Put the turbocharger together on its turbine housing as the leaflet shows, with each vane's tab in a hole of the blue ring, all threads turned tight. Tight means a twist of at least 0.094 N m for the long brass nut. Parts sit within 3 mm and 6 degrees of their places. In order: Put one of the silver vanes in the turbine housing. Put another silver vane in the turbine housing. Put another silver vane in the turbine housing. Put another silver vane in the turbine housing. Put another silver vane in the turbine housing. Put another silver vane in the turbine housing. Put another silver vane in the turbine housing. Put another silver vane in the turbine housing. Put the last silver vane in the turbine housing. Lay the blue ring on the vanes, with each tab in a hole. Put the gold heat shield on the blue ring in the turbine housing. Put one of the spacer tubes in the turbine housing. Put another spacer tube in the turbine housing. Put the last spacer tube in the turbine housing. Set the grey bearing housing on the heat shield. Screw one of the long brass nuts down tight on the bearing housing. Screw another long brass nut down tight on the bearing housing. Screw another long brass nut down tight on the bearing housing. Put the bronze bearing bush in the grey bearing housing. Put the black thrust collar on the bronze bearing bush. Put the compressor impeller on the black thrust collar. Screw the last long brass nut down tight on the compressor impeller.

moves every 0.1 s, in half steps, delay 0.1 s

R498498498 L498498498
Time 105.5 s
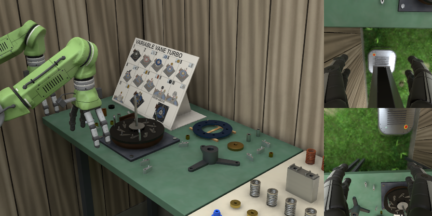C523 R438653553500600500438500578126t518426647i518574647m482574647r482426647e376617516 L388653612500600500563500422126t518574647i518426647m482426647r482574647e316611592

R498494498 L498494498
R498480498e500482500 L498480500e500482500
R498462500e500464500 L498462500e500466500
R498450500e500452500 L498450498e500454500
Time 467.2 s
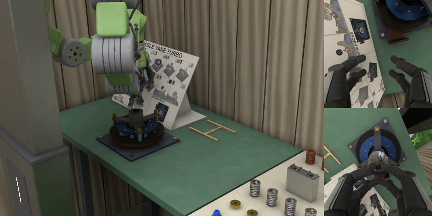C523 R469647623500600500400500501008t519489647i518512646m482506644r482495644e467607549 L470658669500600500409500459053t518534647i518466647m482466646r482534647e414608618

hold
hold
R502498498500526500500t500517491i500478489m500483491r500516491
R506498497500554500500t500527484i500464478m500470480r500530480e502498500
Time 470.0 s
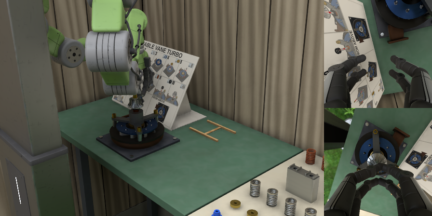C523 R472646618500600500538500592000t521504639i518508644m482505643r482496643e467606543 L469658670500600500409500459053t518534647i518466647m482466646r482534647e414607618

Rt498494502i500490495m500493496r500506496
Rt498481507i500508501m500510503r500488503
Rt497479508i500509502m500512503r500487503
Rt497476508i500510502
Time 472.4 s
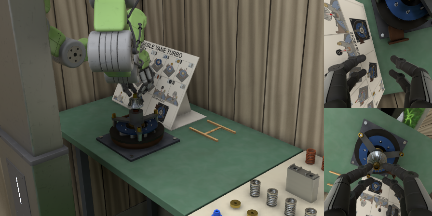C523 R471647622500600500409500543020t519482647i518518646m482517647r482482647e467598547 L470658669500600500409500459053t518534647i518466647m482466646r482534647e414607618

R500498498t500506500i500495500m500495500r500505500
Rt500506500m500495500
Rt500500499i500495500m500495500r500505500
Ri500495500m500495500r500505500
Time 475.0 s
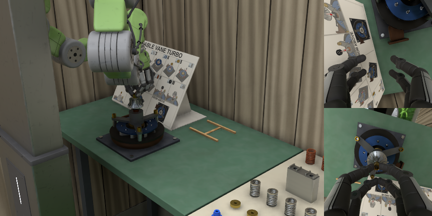C523 R472647622500600500425500566006t517486645i518508646m482504645r482495645e467600546 L470658669500600500409500459053t518534647i518466647m482466646r482534647e414607618

R503496492500550500500
R501496494500534500500
hold
hold
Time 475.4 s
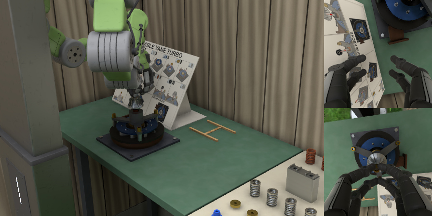C523 R471647620499600500447499585000t520496641i518503644m482504645r482495645e467602545 L469658669500600500409500459053t518534647i518466647m482466646r482534647e414607618

Rt499520488i500462468m500459466
Rt499517490i500464472m500461470r500539470
Rt499511495i500473482m500471480r500529481
R512504501t498497502i500495495m500494495r500507495
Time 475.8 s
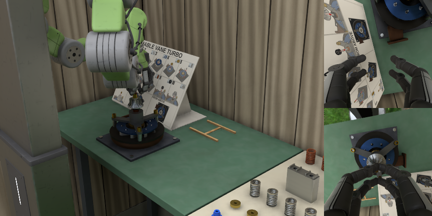C523 R471646620499600500448499585000t521497640i518504645m482504645r482495645e467602546 L469658669500600500409500459053t518534647i518466647m482466646r482534647e414607618

Rt498487505i500512501m500511501r500489501
Rt498485506i500514502m500513502r500487502
Rt498483506
Rt497483506
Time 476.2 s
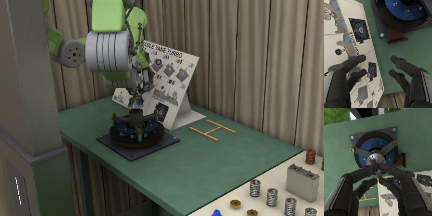C523 R471646621499600501448499585005t521493642i518514646m482514646r482486646e467601546 L469658669500600500409500459053t518534647i518466647m482466646r482534647e414607618

Rt497482506
Rt496482506
Rt497482506
Rt499500500
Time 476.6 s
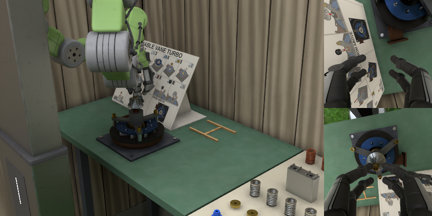C523 R472646621500600500448500585026t518475648i518517646m482518647r482482647e467602546 L470658669500600500409500459053t518534647i518466647m482466646r482534647e414607618

Rt501507498
Rt501508498
Rt501505499
hold
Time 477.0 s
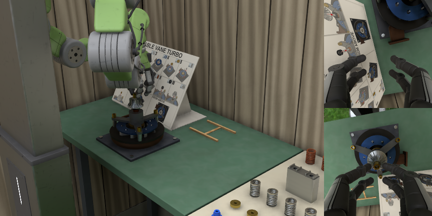C523 R473647621500600500447500585021t518480647i518517646m482518647r482482647e467602546 L470658669500600500409500459053t518534647i518466647m482466646r482534647e414607618

hold
R500502498
hold
hold
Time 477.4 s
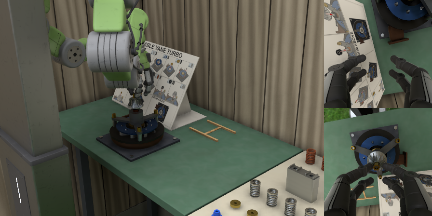C523 R473647621500600500447500585020t518482647i518517646m482518647r482482647e467602546 L470658669500600500409500459053t518534647i518466647m482466646r482534647e414607618

R498498496
hold
hold
R501480494t500495500i500506500m500506500r500494500
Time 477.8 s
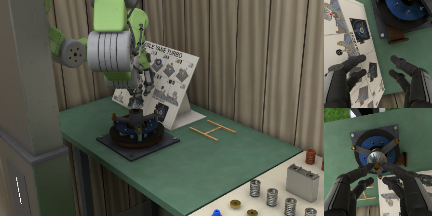C523 R472647621500600500447500585020t518482647i518517646m482518647r482482647e467602546 L470658669500600500409500459053t518534647i518466647m482466646r482534647e414607618

R507460483t500489500i500512500m500511500r500489500
R522458454t500485500i500516500m500516500r500484500
R538468423t500486500i500515500m500515500r500485500
R548476402t500491500i500510500
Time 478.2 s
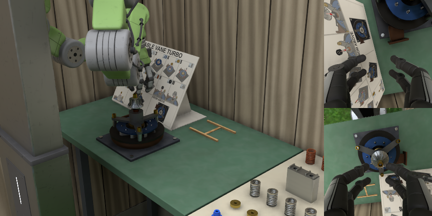C523 R475640615500600501447499585045t518469647i518530647m482530647r482470647e467598538 L470658670500600500409500459053t518534647i518466647m482466646r482534647e414607618

R551482393
R551488397e480490425
R546490408e475494440
R536492427496500498500m500501500e476494456
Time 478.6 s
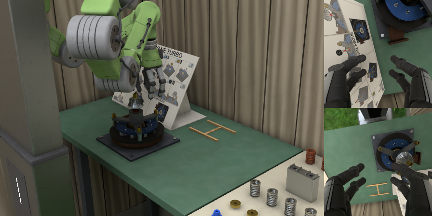C523 R486637594499600502447498585058t518463647i518537647m482537647r482463647e463597522 L470658669500600500409500459053t518534647i518466647m482466646r482534647e414607618

R526494448e480494472
R514498471e489496487
Re498498496
hold
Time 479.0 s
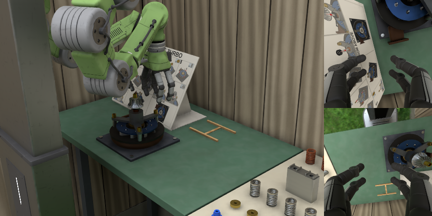C523 R490636585500600501447499585058t518463647i518537646m482537647r482463647e460596518 L470658669500600500409500459053t518534647i518466647m482466646r482534647e414607618

hold
hold
hold
R500500500
hold
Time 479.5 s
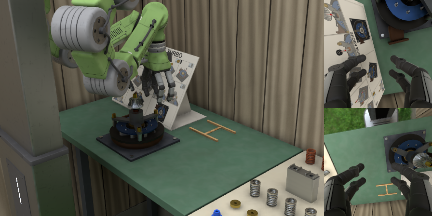C523 R491636585500600500447500585058t518463647i518537646m482537647r482463647e460596518 L470658669500600500409500459053t518534647i518466647m482466646r482534647e414607618

hold
hold
hold
hold
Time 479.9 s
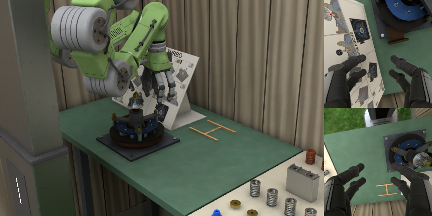C523 R491636585500600500447500585058t518463647i518537646m482537647r482463647e460596518 L470658669500600500409500459053t518534647i518466647m482466646r482534647e414607618

hold
hold
hold
hold
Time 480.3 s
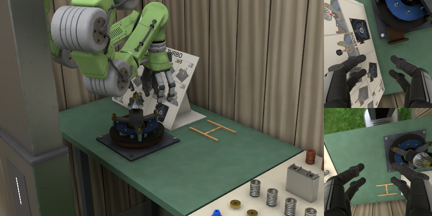C523 R491636585500600500447500585058t518463647i518537646m482537647r482463647e460596518 L470658669500600500409500459053t518534647i518466647m482466646r482534647e414607618

done
